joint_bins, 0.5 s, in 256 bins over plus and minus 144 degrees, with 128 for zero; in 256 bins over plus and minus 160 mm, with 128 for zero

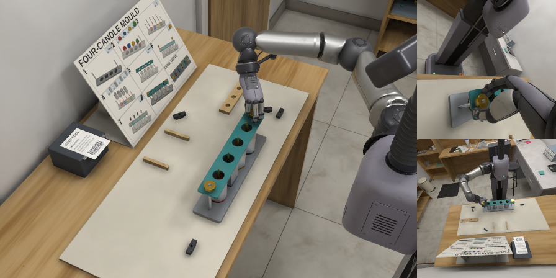R joints 94 61 91 86 -52 -100 -96, 438 -222 121, 0 0 -100, -59 81 0, 33, tips 13 17 105, 19 62 105, 5 63 106, -9 34 55. Torso joints 690. Base. Camera 123 739 1063, 30 -63 -72, -90 -43 0

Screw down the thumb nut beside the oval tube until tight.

130 137 127 138 127 144 150 31 128 138 126 128 122 127 128 121 127 128 128 128 128 128 128 128
